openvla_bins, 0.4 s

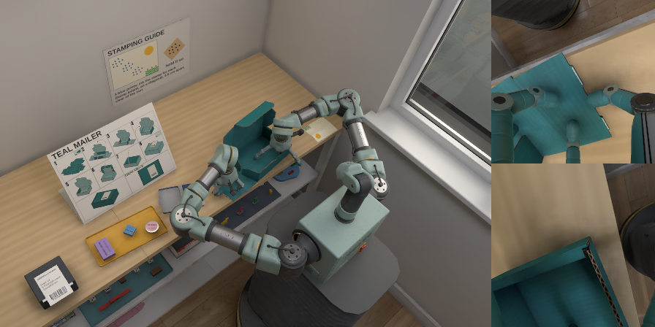R 144 -56 1940, 0 36 93, -14 92 -35, 142, tips 0 -109 127, 94 55 129, -96 55 128. L -80 100 1812, -4 54 84, -66 62 -43, 40, tips 0 28 133, 24 -14 132, -24 -14 133. Base. Camera 2360, 11 -60 -79

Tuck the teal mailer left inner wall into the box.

128 128 128 128 128 128 254 128 128 128 128 128 128 128 128 128 130 125 129 128 128 128 72 128 128 128 128 128 128 128 128 128 128 128 128
